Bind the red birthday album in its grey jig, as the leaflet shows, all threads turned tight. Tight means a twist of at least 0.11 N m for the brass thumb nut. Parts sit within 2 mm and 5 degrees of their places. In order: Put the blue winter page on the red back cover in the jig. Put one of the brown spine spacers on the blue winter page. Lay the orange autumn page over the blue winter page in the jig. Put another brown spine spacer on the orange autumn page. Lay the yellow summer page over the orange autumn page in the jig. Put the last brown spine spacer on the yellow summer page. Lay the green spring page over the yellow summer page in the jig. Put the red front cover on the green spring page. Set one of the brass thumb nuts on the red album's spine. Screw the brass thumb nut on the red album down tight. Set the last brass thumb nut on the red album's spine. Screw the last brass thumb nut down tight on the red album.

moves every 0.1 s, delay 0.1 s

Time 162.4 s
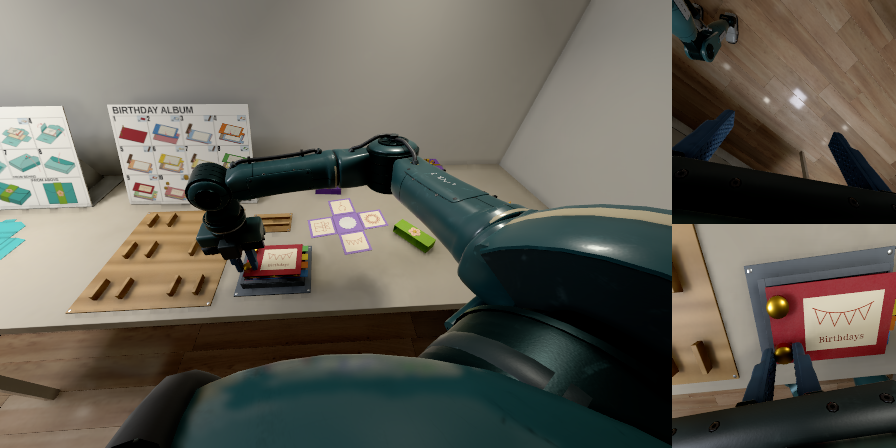C543 R450605327500600500599500485021e524549340 L361561183501600499416500446110e391513252 E467544

R500500500500555500500
R500500499500555500500
R500500499500555500500e498503499
R499500500500555500500
R500500500500555500500
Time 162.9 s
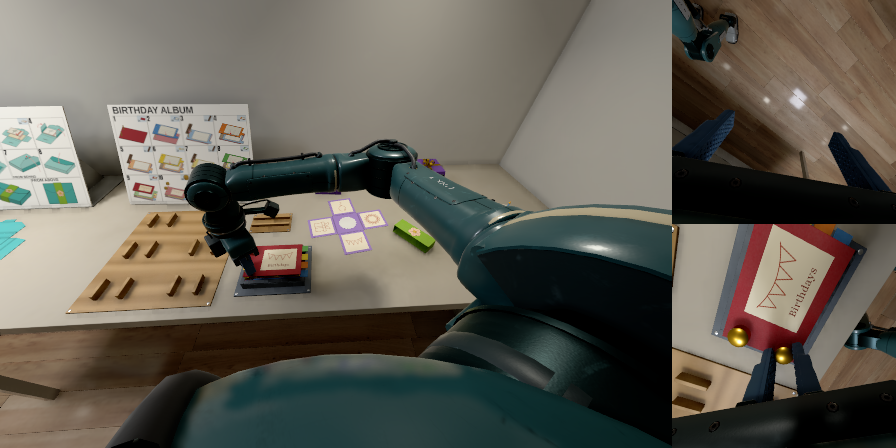C543 R450605327500600500546500411021e524552340 L361561183501600499416500446110e391514252 E467544

R500500500500555500500e498503499
R500500500500555500500
R499500500501555500500
R499500500501555500500
R500500500500555500500e500505499
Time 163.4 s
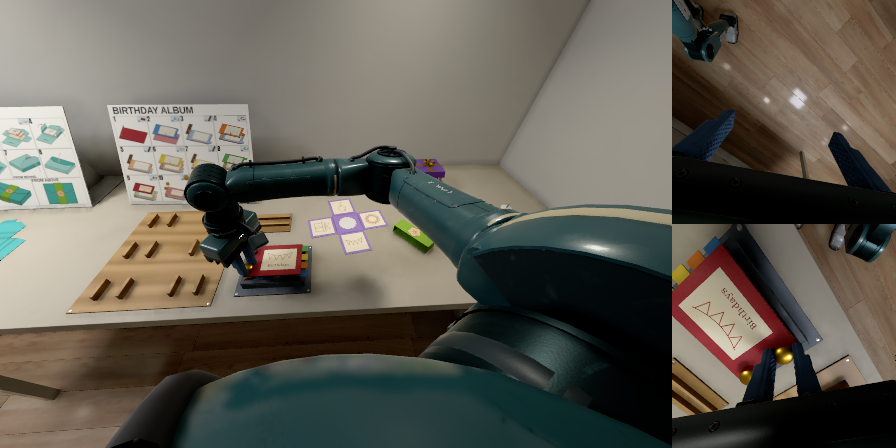C543 R450605327500600500438500422021e523555339 L361562183501600499416500446110e391514252 E467544

R500500500500555500500
R500500500500555500500
R500500500501554500500
R499500500501554500500e499503499
R499500499500555500500
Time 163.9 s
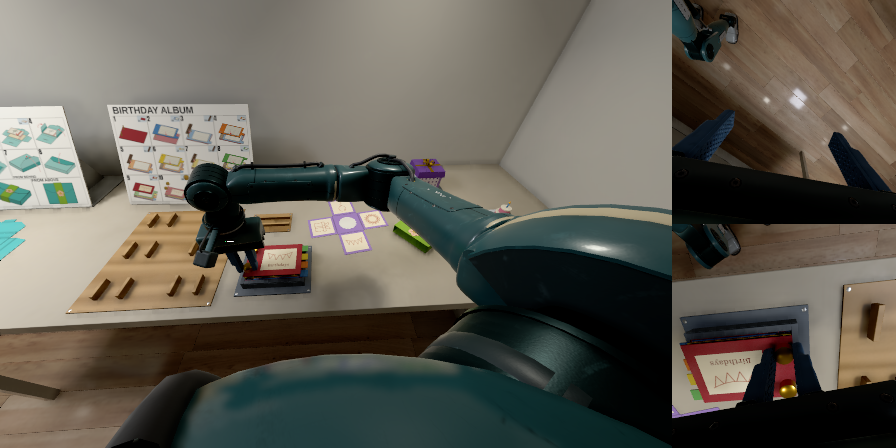C543 R450605327500600500400500503021e523558338 L361561183501600499416500446110e391514252 E467544

R500500499500556500500
R500500499500553500500
R500500500500543500500
R499500500500531500500
R499500499500517500500
